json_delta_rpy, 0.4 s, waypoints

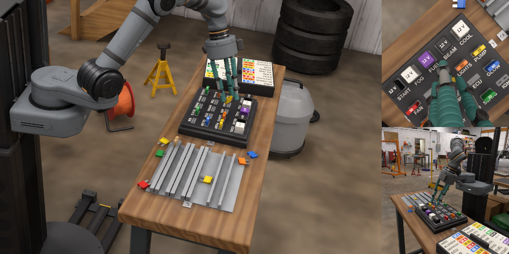R 599 180 107, 32 -22 -92, -17 -97 18, 34. Base. Camera 499 -1274 927, -1 83 -55, 99 8 11

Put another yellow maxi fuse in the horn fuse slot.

{"arm": {"position": {"x": 7.4, "y": 55.7, "z": -18.4}, "rotation": {"roll": -4.3, "pitch": -4.7, "yaw": 26.9}, "grip": 0.20}, "base": {"forward": 0.0, "left": 0.1, "turn_left": 0.0}}
